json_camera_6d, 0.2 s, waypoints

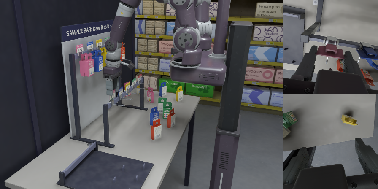R 236 -193 1689, -1 94 35, 36 -32 88, 94. L -140 -18 1227, -5 93 36, 36 -32 88, 53. Base. Camera 1480, 1 -94 -35
{"right": {"position": [0.236, -0.193, 1.689], "rotation": [-0.934, -0.132, 0.331, 0.356, -0.321, 0.878], "gripper": 0.094}, "left": {"position": [-0.140, -0.018, 1.227], "rotation": [-0.933, -0.176, 0.314, 0.356, -0.318, 0.879], "gripper": 0.053}, "base": [0.000, 0.000, 0.000]}

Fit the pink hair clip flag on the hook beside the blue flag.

{"right": {"position": [0.236, -0.193, 1.689], "rotation": [-0.934, -0.132, 0.331, 0.356, -0.322, 0.877], "gripper": 0.094}, "left": {"position": [-0.140, -0.006, 1.231], "rotation": [-0.933, -0.175, 0.314, 0.355, -0.318, 0.879], "gripper": 0.043}, "base": [0.000, 0.000, 0.000]}
